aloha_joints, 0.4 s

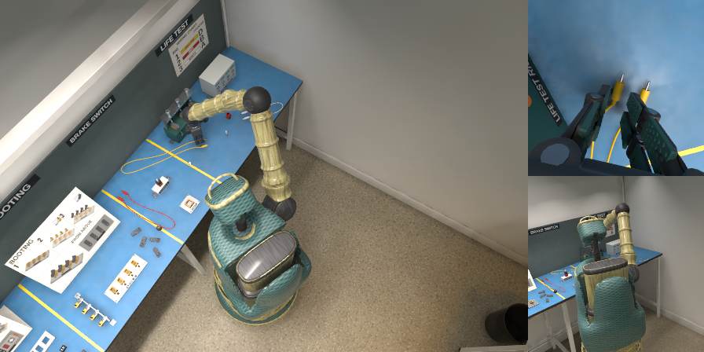R joints 148 13 21 110 -30 -48 138, 689 -134 38, -1 0 -100, -97 25 1, 26. Torso joints 463. Base. Camera -419 203 1847, 35 -25 -90, -59 -80 -1
[2.580, 0.223, 0.368, 1.914, -0.524, -0.830, 2.409, 0.23, 0.463, 0.000, 0.000, 0.000]

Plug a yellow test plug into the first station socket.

[2.570, 0.223, 0.366, 1.916, -0.531, -0.818, 2.409, 0.23, 0.463, 0.000, 0.000, 0.000]
